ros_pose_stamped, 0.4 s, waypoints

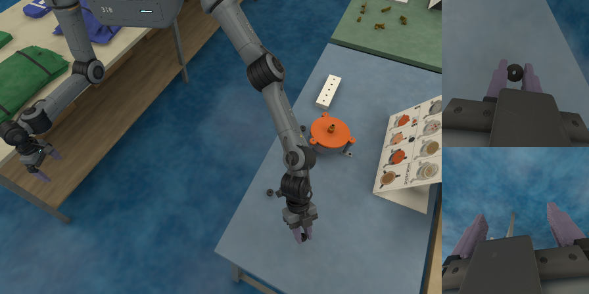R 483 -325 119, 9 11 -99, -99 -9 -9, 94. L 617 631 109, 46 27 -85, 50 -87 0, 26. Base. Camera 892 449 1041, -53 -12 -84, -15 99 -5
right_pose: {position: {x: 0.4830, y: -0.3252, z: 0.1191}, orientation: {x: -0.738, y: 0.671, z: 0.004, w: 0.068}}
right_gripper: {position: 0.0940}
left_pose: {position: {x: 0.6166, y: 0.6306, z: 0.1094}, orientation: {x: -0.928, y: -0.247, z: -0.268, w: 0.072}}
left_gripper: {position: 0.0256}
base: {forward: 0.0000, left: 0.0000, turn_left: 0.000}

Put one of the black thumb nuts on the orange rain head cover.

right_pose: {position: {x: 0.4830, y: -0.3253, z: 0.1194}, orientation: {x: -0.738, y: 0.671, z: 0.004, w: 0.068}}
left_pose: {position: {x: 0.4765, y: 0.6973, z: 0.1295}, orientation: {x: -0.897, y: -0.357, z: -0.245, w: 0.093}}
left_gripper: {position: 0.0000}
base: {forward: -0.0002, left: 0.0001, turn_left: 0.000}
